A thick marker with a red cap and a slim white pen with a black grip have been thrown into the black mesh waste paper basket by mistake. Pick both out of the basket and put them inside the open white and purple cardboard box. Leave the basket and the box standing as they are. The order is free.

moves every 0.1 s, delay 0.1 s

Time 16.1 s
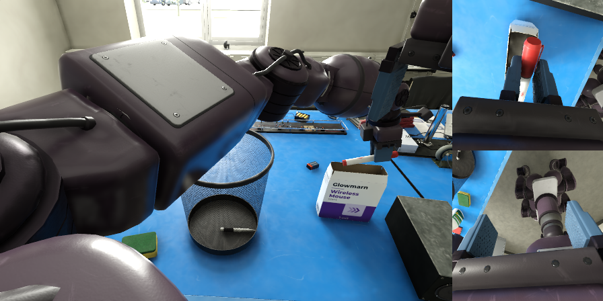C535 R552531301500600500567500425094e611509243 L607601383524597496485500401019e519536348

L499499501500500499500
L500500500
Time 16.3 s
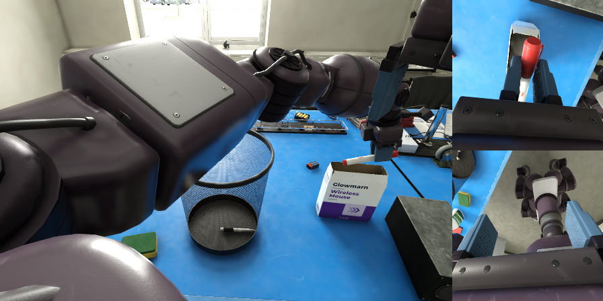C535 R552531301500600500567500425094e612509243 L607600384525597496485500401019e520536348

hold
L498504502499500495500
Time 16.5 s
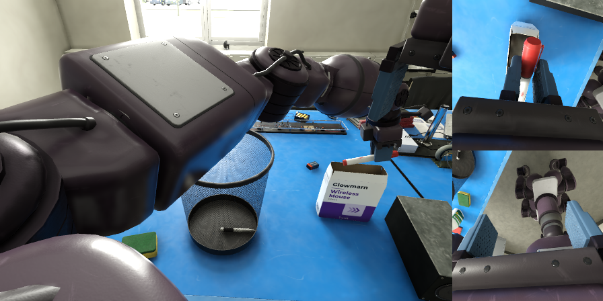C535 R552531301500600500567500425094e611509243 L607601384526597496485500401019e519537348

L496506502498500488500
L494508503498500484500
